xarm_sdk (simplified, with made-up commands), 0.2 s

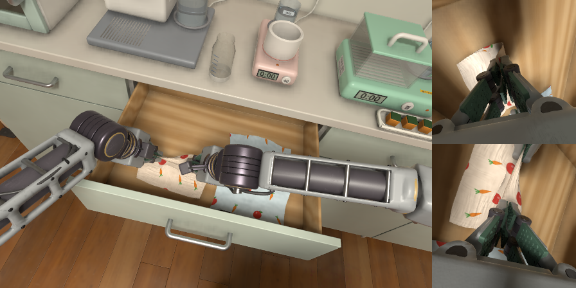R 515 336 741, 37 39 -84, 91 -1 40, 2. L 519 461 737, 42 -21 -88, 90 -1 43, 3. Camera 188 304 1354, 55 -1 -83, 18 -98 13
right.set_servo_cartesian([515.0, 336.4, 740.5, 154.4, -20.9, 99.4])
right.set_gripper_position(18)
left.set_servo_cartesian([519.4, 460.5, 736.8, 154.1, 10.7, 84.1])
left.set_gripper_position(22)

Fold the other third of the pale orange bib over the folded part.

right.set_servo_cartesian([510.5, 335.9, 734.2, 152.3, -20.0, 100.0])
right.set_gripper_position(36)
left.set_servo_cartesian([514.8, 460.3, 731.0, 151.8, 10.7, 83.6])
left.set_gripper_position(41)
